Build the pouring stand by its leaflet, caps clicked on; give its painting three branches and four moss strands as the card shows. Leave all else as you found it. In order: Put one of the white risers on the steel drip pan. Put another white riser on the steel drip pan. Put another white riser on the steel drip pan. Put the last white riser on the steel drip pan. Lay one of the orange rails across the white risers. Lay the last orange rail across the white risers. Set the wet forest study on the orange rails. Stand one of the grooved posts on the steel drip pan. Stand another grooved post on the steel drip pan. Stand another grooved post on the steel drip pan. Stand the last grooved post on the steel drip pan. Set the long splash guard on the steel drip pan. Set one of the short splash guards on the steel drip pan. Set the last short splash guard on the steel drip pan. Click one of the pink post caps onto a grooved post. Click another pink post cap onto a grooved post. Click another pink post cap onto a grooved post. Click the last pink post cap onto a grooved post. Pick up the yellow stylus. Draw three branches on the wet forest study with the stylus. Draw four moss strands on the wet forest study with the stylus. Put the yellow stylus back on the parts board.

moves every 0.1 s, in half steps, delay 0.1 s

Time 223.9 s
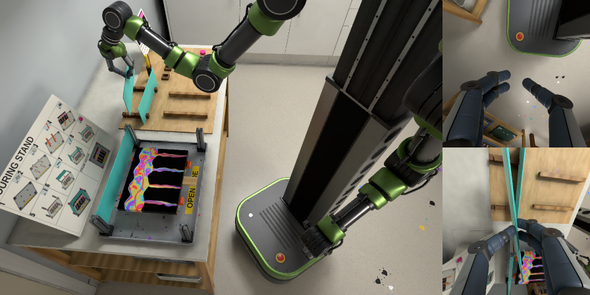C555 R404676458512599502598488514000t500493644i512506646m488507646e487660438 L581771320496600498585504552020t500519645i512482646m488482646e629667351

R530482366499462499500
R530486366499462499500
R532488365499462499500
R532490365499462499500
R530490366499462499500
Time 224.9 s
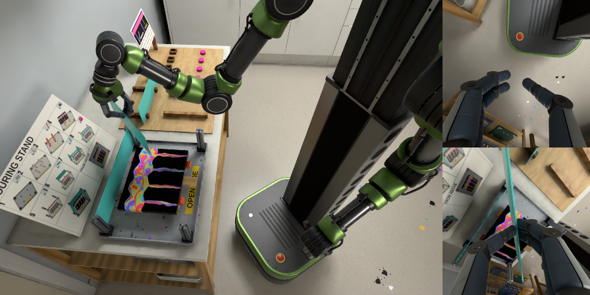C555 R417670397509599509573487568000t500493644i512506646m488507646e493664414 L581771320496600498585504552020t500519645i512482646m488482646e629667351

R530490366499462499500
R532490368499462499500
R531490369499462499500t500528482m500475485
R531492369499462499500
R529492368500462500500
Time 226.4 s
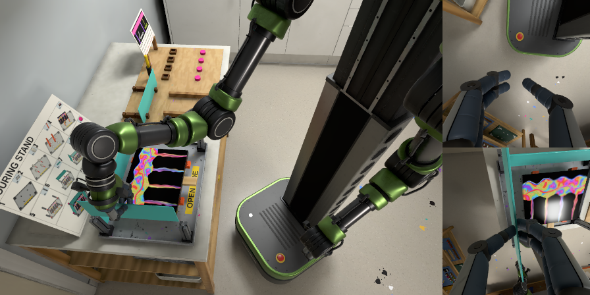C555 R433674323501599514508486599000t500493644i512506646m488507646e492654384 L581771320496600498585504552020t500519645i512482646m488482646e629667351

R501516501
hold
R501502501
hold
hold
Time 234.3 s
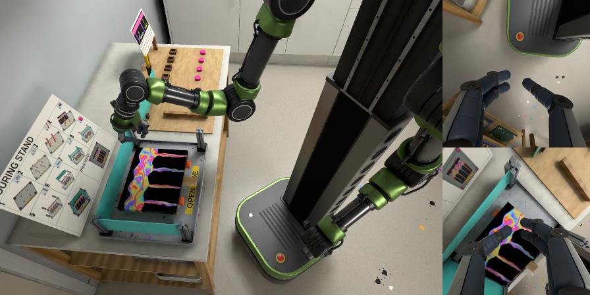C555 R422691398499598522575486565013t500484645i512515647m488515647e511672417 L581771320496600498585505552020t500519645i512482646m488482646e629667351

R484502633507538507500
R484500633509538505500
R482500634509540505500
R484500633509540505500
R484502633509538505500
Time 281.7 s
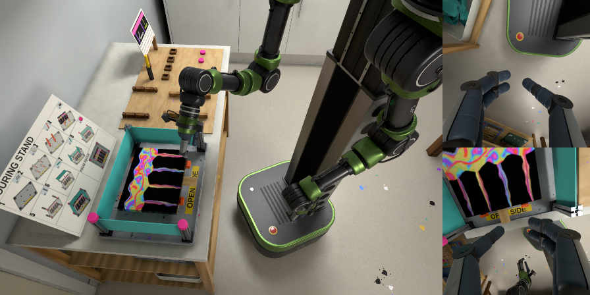C555 R469688381489599495524508597039t500471645i512528646m488528646e535675453 L572771354496600498592505538020t500519645i512482646m488482646e624667377

R501504544500512500500
R500508575501520499500
R500512599501528499500
R501514619503532497500
R500516629503536497500
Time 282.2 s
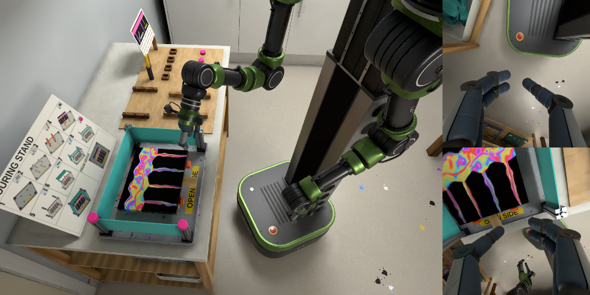C555 R469690392490599496534507594039t500471645i512528646m488528646e540675459 L572771354496600498592504538020t500519645i512482646m488482646e624667377

R499516633503536497500
R499516633503536497500
R499516633503536497500
R499516633503538497500
R499516633503538497500
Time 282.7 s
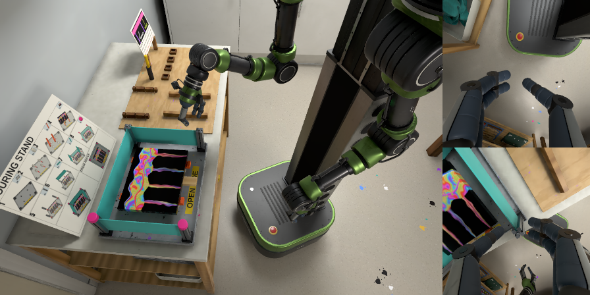C555 R469693421492600499558505582039t500471645i512528646m488528646e555675467 L572771354496600498592505538020t500519645i512482646m488482646e624667377

R499516633503536497500
R499516633503536497500
R499518633503536497500
R499518633503538497500
R499518633503538497500
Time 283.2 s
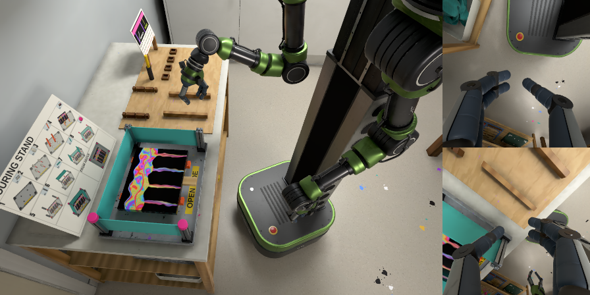C555 R468697453495600502580503560039t500471645i512528646m488528646e566673462 L572771354496600498592505538020t500519645i512482646m488482646e624667377

R498516635503536497500
R498516635501536496500
R498516635500536497500
R498518635500536497500
R497516636501536496500
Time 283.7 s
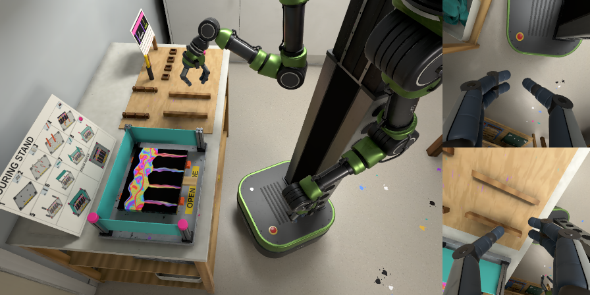C555 R468701479498600502592501538039t500471645i512528646m488528646e562674456 L572771354496600498592505538020t500519645i512482646m488482646e624667377

R497516636501538496500
R498516635501538496500
R498516635501538499500
R498516635501536499500
R498516635500536497500
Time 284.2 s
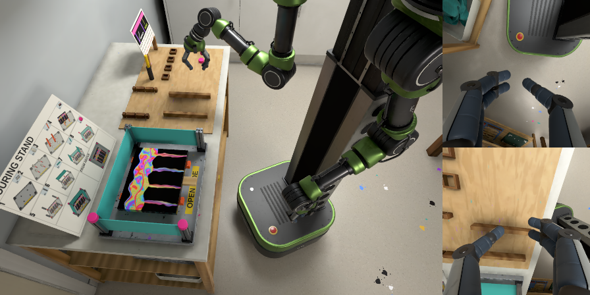C555 R467705508501600501599499511039t500471645i512528646m488528646e549675459 L572771354496600498592505538020t500519645i512482646m488482646e624667377

R498518635501536496500
R498522635500536497500
R496526633500536497500
R498530629500536497500
R498538616500532497500
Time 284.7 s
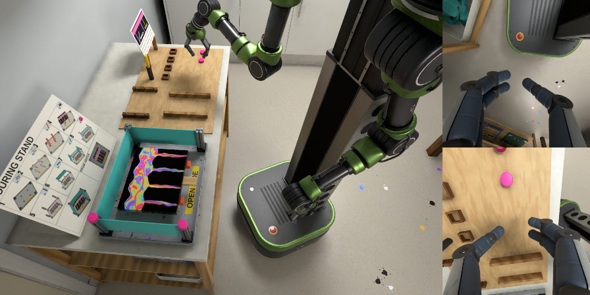C555 R467710540503600499598497481039t500471645i512528646m488528646e535674475 L572771354496600498592505538020t500519645i512482646m488482646e624667377

R498546595501526499500
R501546559500516500500
R500540527
R499526507
R500516500503500500500
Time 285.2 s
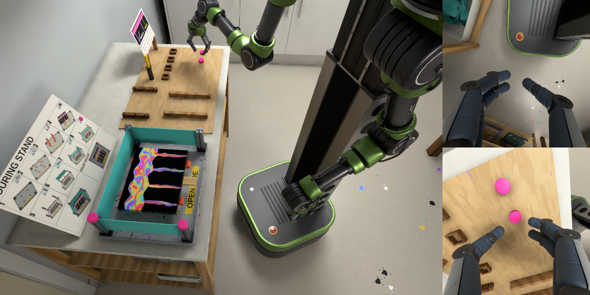C555 R467719556504600497594495467039t500471645i512528646m488528646e531673482 L572770354496600498592505538020t500519645i512482646m488482646e624667377

hold
hold
hold
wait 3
R501498496
hold
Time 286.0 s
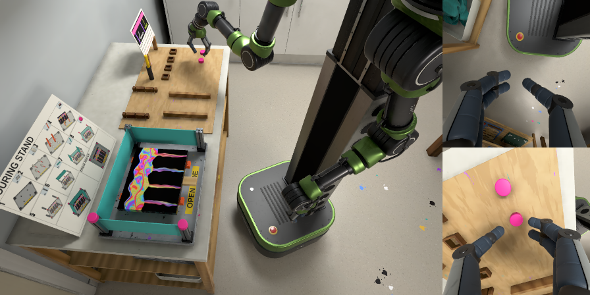C555 R466721556504600498594496467039t500471645i512528646m488528646e531673482 L572770354496600498592505538020t500519645i512482646m488482646e624667377

hold
hold
R500512497
R500526497
R500540497
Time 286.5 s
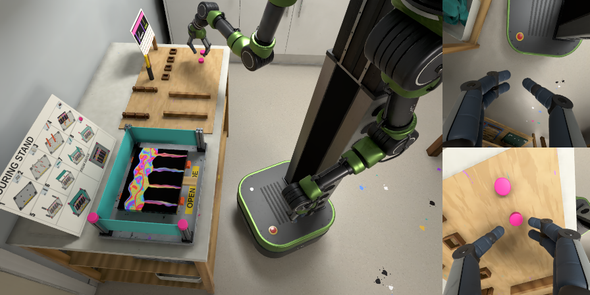C555 R466722556504600498594496467039t500471645i512528646m488528646e531673481 L572770354496600498592505538020t500519645i512482646m488482646e624667377

R500544497
R501540499
R501532499t500504500i500496500m500496500
R501522499t500505500
R501512499i500496500m500496500
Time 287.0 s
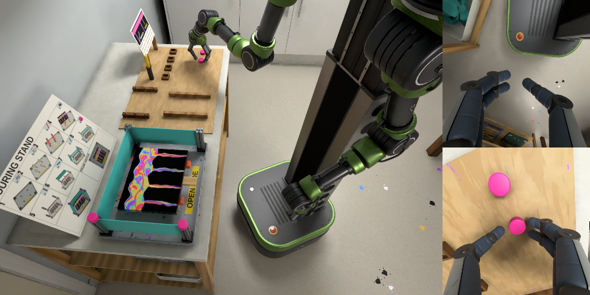C555 R466731555504600498594495467036t500473645i512526646m488526646e532673481 L572770354496600498592505538020t500519645i512482646m488482646e624667377

Rt500505500i500496500m500496500
Rt500504500i500496500m500496500
Rt500504500i500496500m500496500
Rt500504500i500496500m500496500
Rt500499500i500501500m500496500
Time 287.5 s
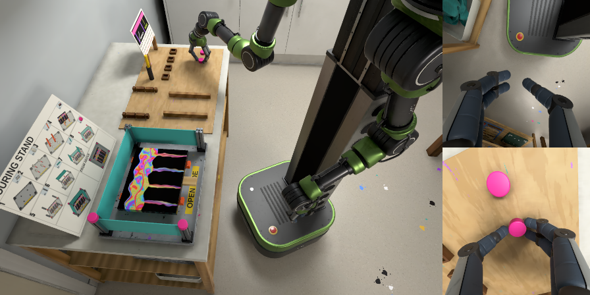C555 R466732555504600498594496467025t500479645i512521646m488520646e532673481 L572770354496600498592505538020t500519645i512482646m488482646e624667377

R500496497t500499500i500501500m500496500
R497480489500498500500t500507498i500495499m500496499
R490464475500496500500t500521492i500485495m500488495
R479448449500490500500t500523490i500483494m500486494
R467444423500482500500t500522490i500483494m500484494
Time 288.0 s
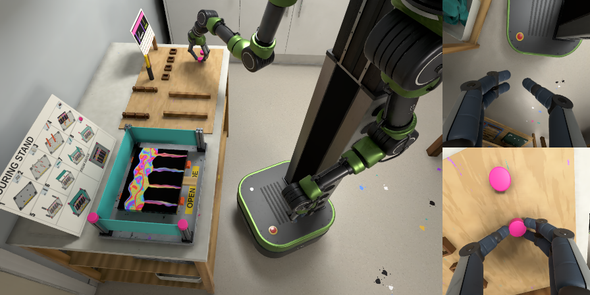C555 R464727552504600499595496469020t500482645i512520646m488518646e532673479 L572770354496600498592505538020t500519645i512482646m488482646e624667377

R457446398500478500500t500522490i500481493m500483493
R451448387500476500500t500524488i500478491m500480492
R449454380499474499500t500527486i500475490m500478490
R446456380497474500500t500529484i500473488m500476489
R448462378497474500500
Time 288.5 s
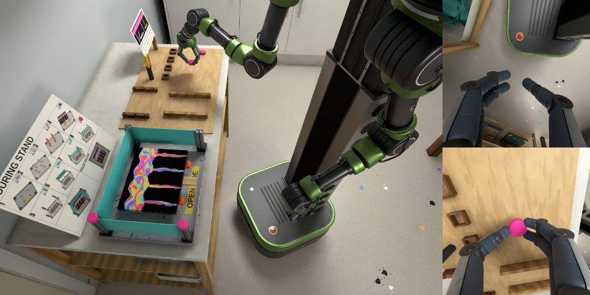C555 R454716528505600500599495487019t500483644i512520646m488518646e534675472 L572771354496600498592505538020t500519645i512482646m488482646e624667377

R446462380499474501500
R446464377499472501500
R446464377499472501500
R446464377497472500500
R446464377499474499500
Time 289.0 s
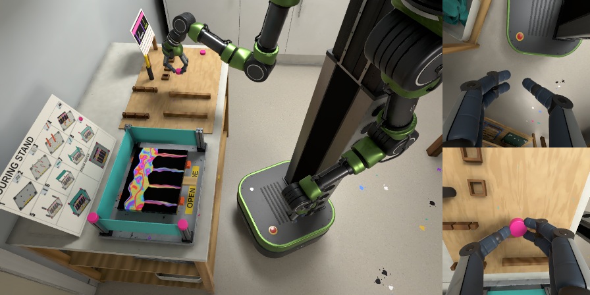C555 R442708501504600501600496507019t500483644i512521646m488518646e533675468 L572771354496600498592505538020t500519645i512482646m488482646e624667377

R445464379499474499500
R445464379499474501500t500526487i500474489m500478490
R448464378499474501500t500521491i500479492m500482493
R448462378499474501500t500524488i500476490m500479491
R448462378499474499500t500527486i500474489m500477490
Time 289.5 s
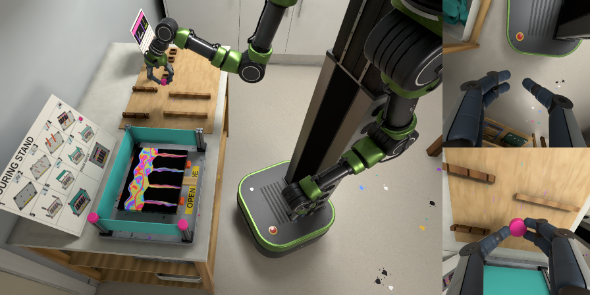C555 R430701474505600502596495527019t500483644i512521646m488518646e524673466 L572771354496600498592505538020t500519645i512482646m488482646e624667377

R446462377497474500500t500524488i500476490m500479491
R446464377497472500500t500527486i500474489m500477490
R446464377499472501500m500478490
R448466378500472500500m500477490
R448468378500474500500t500526487m500478490
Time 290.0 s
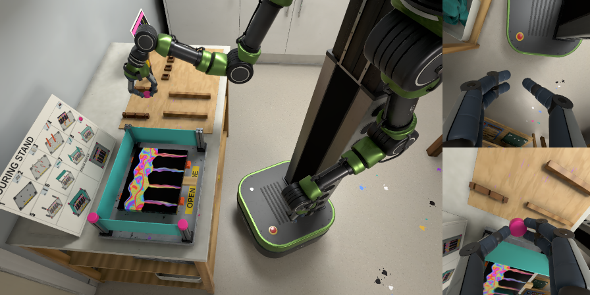C555 R418693447505600503588495546019t500483644i512520646m488518646e510669460 L572771354496600498592504538020t500519645i512482646m488482646e624667377

R448472378499474501500t500527486m500477490
R448476378499474501500t500528485i500472487m500476489
R454490389497476500500
R460502406497480500500
R474518439499486501500
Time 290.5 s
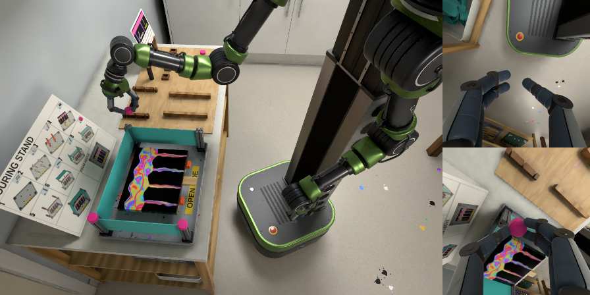C555 R406690422505600503578494562019t500483644i512520646m488517646e497661451 L572771354496600498592504538020t500519645i512482646m488482646e624667377

R487526467
R497530489
R501524499
R503516503
R501508501
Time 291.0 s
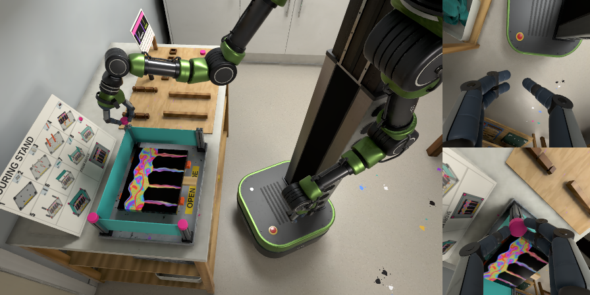C555 R404696418504600503576495565019t500483644i512520646m488517646e496661449 L572771354496600498592505538020t500519645i512482646m488482646e624667377

hold
hold
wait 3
R503498503
hold
hold
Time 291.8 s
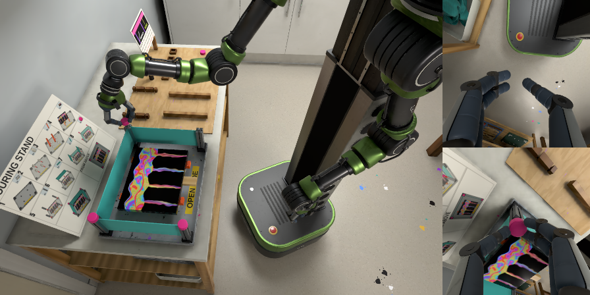C555 R404696418504600503576495564019t500483644i512520646m488517646e496661449 L572771354496600498592505538020t500519645i512482646m488482646e624667377

hold
R504500498504500501500
R507502495507500501500
R507506495507500501500
R504510498
R501514501
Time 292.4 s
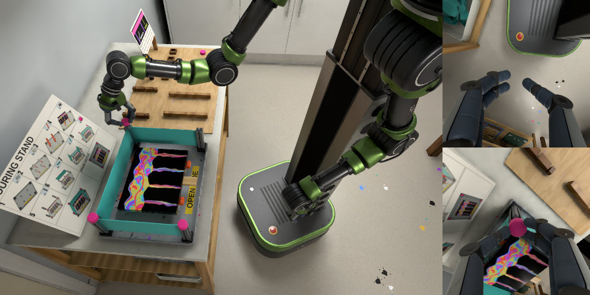C555 R405697418503600506576493564019t500483644i512520646m488517646e497661449 L572771354496600498592505538020t500519645i512482646m488482646e624667377

R501514501
R501514501
R503516500
R503518500
R503520500
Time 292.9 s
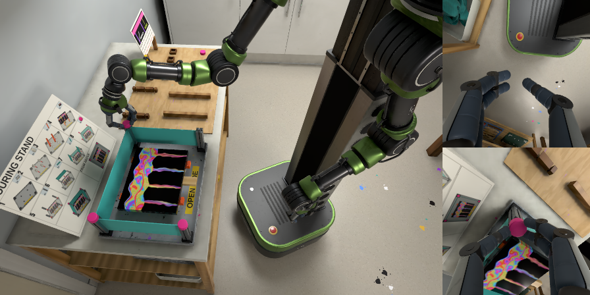C555 R405700418503600507576493564019t500483644i512520646m488517646e498662449 L572771354496600498592505538020t500519645i512482646m488482646e624667377

R503522500
R504528501t500527486
R504528501
R503524503t500529484i500474490m500477490
R503514503
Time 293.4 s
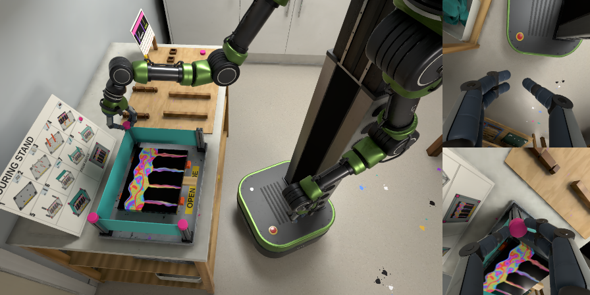C555 R405702417502600507576494564018t500483643i512520645m488517645e498662449 L572771354496600498592505538020t500519645i512482646m488482646e624667377

R503502503
R503492503
R504486501
R504484501
Rt500524488i500477491m500480492
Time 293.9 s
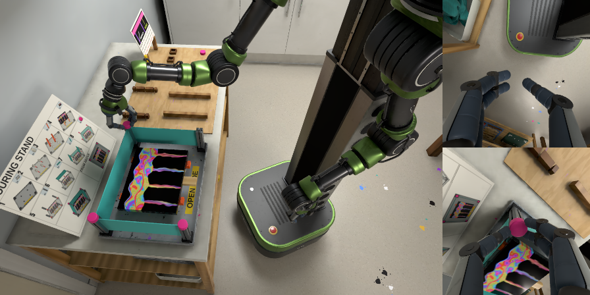C555 R405701418504600507576493564018t500484643i512521646m488518646e498662449 L572771354496600498592504538020t500519645i512482646m488482646e624667377

Rt500520492i500480493m500483494
Rt500523489i500478491m500481492
Rt500526487i500475490m500478490
Rt500529484i500473489m500476489
hold
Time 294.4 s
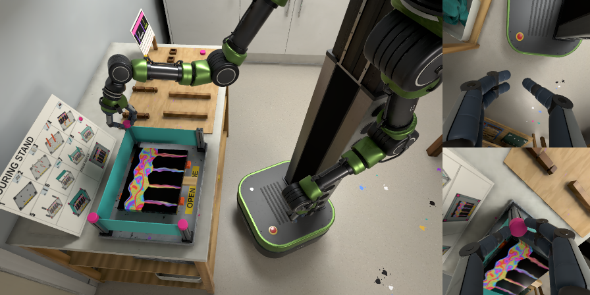C555 R405700418503600507576493564019t500483643i512521646m488518646e498662449 L572771354496600498592505538020t500519645i512482646m488482646e624667377

R501504501
R501508501t500522489i500479492m500482492
R503508500t500508497i500493498m500493498
Rt500499500i500501500m500501500
Rt500498500i500502500m500502500
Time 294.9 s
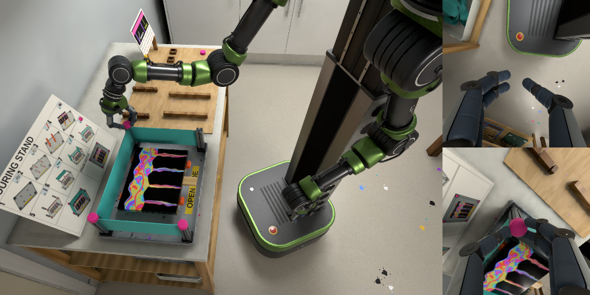C555 R405701418503600507576493564020t500483643i512522646m488518646e498662449 L572771354496600498592505538020t500519645i512482646m488482646e624667377

Rt500497500i500503500m500503500
Rt500497500i500504500m500504500
Rt500492501i500506500m500508500
Rt500492501i500504500
Ri500502500
Rt500497501
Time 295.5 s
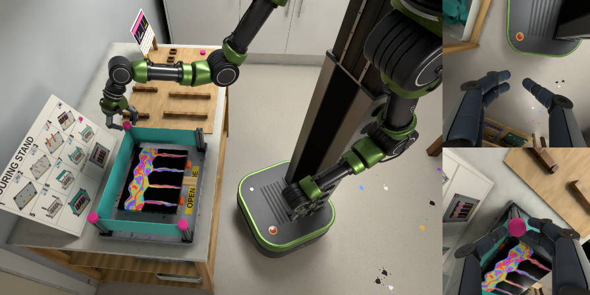C555 R405701418503600507576493564035t500475644i512528647m488526646e498662449 L572771354496600498592504538020t500519645i512482646m488482646e624667377

Rt500498501
hold
R501494501
R503478503
R505458510
R515442535500502500500
R526440564500506500500
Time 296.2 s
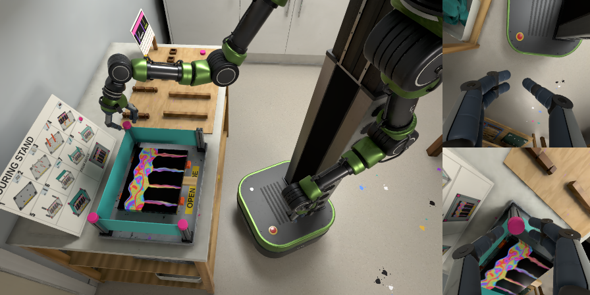C555 R405697418503600507576493564040t500471645i512528647m488528646e498662449 L572771354496600498592504538020t500519645i512482646m488482646e624667377

R540454594500510500500
R548474612499510499500
R552490622499512499500
R553502624499512499500
R553510624501512499500
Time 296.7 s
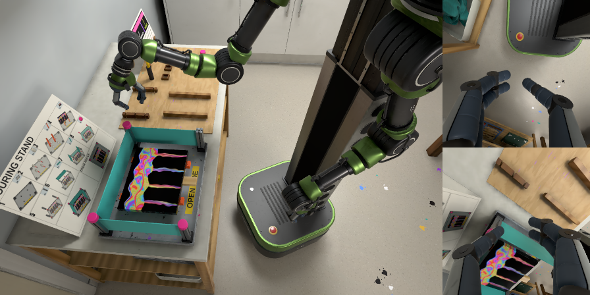C555 R414690440503600505581494559040t500471646i512528647m488528646e506667459 L572771354496600498592505538020t500519645i512482646m488482646e624667377

R551514623501512499500
R552516622501512499500
R552518622500512500500
R552518622500512500500
R552518622500512500500
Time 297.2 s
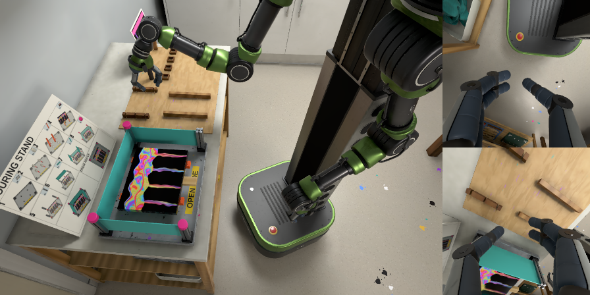C555 R424693465504600505585494552040t500471646i512528647m488528646e515671465 L572771354496600498592505538020t500519645i512482646m488482646e624667377

R552518622500512500500
R552520622500512500500
R551518623500512500500
R552518622500512500500
R552518622500512500500
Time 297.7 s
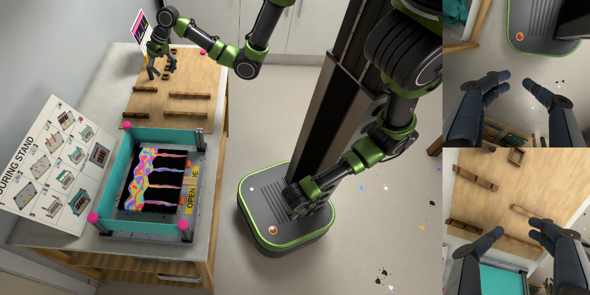C555 R435697492504600503590495544040t500471646i512528647m488528646e524673470 L572771354496600498592505538020t500519645i512482646m488482646e624667377

R552518622500512500500
R552518622500512500500
R551518623500512500500
R551518623501512499500
R552518622501512499500
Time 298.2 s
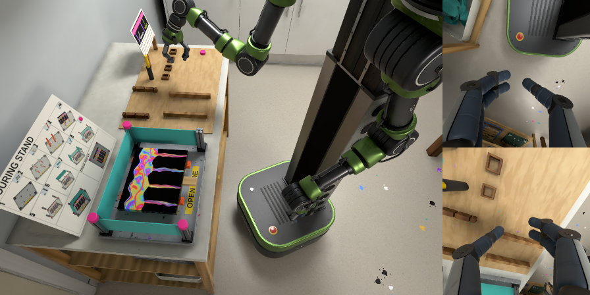C555 R446701519504600502593495535040t500471646i512528647m488528646e526673476 L572771354496600498592505538020t500519645i512482646m488482646e624667377

R552520622500512500500
R552520622501512501500
R551522620500510500500
R551524620500510500500
R551528617500512500500
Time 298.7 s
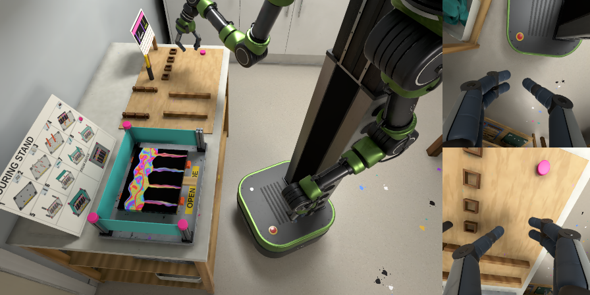C555 R458707548504600501596496526040t500471646i512528647m488528646e525670489 L572770354496600498592505538020t500519645i512482646m488482646e624667377

R551532615501512501500
R546540602501510501500
R538548584503508500500
R523548552
R511540523
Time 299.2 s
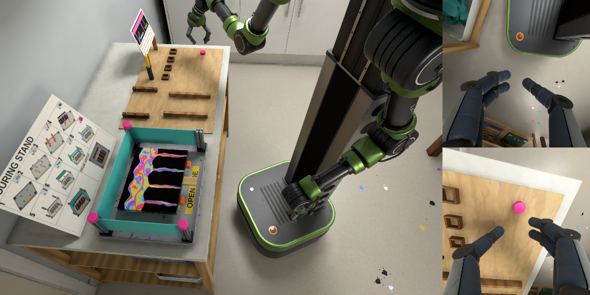C555 R467715570504600500598496519040t500471646i512528647m488528646e524666499 L572770354496600498592505538020t500519645i512482646m488482646e624667377

R503526505
R501514499
R503506497500502500500
hold
hold
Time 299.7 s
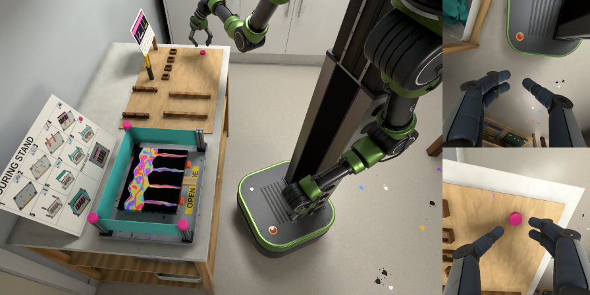C555 R468721573504600501598496518040t500471646i512528647m488528646e524665500 L572771354496600498592505538020t500519645i512482646m488482646e624667377

hold
hold
hold
R500498497
R498498496
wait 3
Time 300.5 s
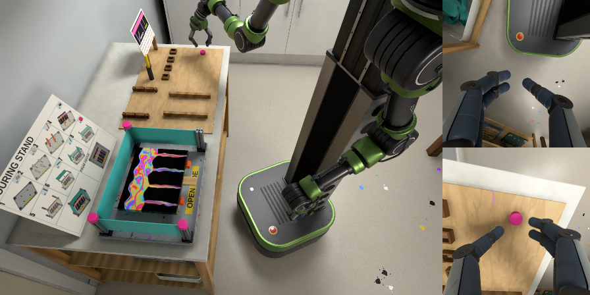C555 R468721573504600500598496518040t500471646i512528647m488528646e524665500 L572770354496600498592505538020t500519645i512482646m488482646e624667377

R501512499
R500526500
R499540499
R499544499
R500542497
R501532499t500504500i500496500m500497500
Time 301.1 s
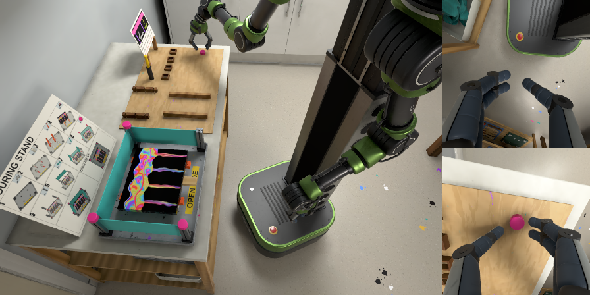C555 R467727573504600500598496518040t500471646i512528647m488528646e524665500 L572770354496600498592505538020t500519645i512482646m488482646e624667377

R501520499t500505500i500495500m500496500
R501512499t500505500i500495500
Rt500505500i500495500m500496500
Rt500505500i500495500m500496500
Rt500505500i500495500
